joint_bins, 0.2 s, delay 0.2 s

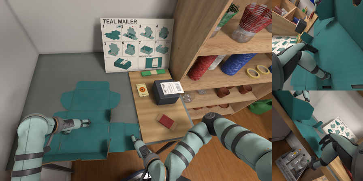R joints 45 29 -94 123 26 -127 147, 325 -43 -1, 35 1 -94, 94 3 35, 30, tips 13 10 91, 13 69 91, 5 37 62. L joints 33 25 -13 81 96 -101 -42, 499 169 13, 14 -2 -99, 1 100 -2, 81, tips 14 8 102, 18 -83 106, 4 -89 106. Torso joints 296. Base. Camera 230 78 654, 47 -32 -82, -43 -90 11

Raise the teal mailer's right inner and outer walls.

137 134 132 138 138 134 120 96 128 128 128 128 128 128 128 128 128 128 128 128 128 128 128 128 212 128 128 128 128 128 128 128 128 128 128 128 128 128
